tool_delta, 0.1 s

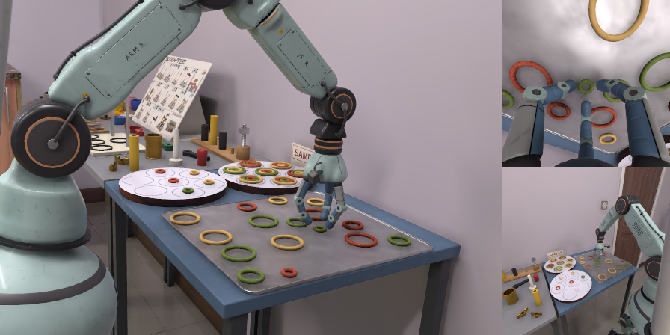R 173 386 1030, -1 100 0, -59 0 81, 36, tips 0 -26 147, 23 13 147, -22 13 147. Base. Camera 419, 1 26 96, 100 -5 0

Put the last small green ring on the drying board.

R500499511500500500499t500500500i500500500m500500500 B500500500
